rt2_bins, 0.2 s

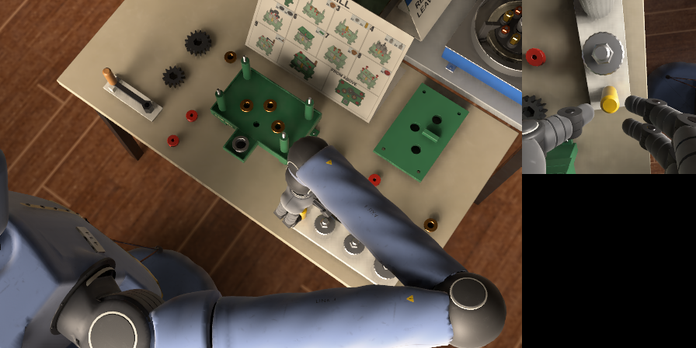R 520 -293 879, 0 0 -100, -99 17 1, 35, tips 0 -30 176, 15 28 178, -15 28 178. Base. Camera 196 -504 2509, 19 20 -96, 59 -81 -5

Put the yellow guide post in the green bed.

0 129 127 116 128 128 128 197 128 128 128 128 128 128 128 128 128 128 128 128
